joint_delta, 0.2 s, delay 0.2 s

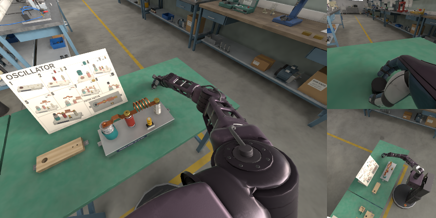R joints 53 42 -60 53 52 -27 70, 680 -320 859, 40 46 -79, 76 -65 1, 39, tips 12 13 105, 20 65 105, 6 65 105, -8 34 55, -18 33 50. Torso joints 691. Base. Head -32 52. Camera 115 -43 1405, 52 -33 -79, -53 -85 0

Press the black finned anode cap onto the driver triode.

R498502501504497499503487t500507500i500492500m500492500l500500500 B500500500
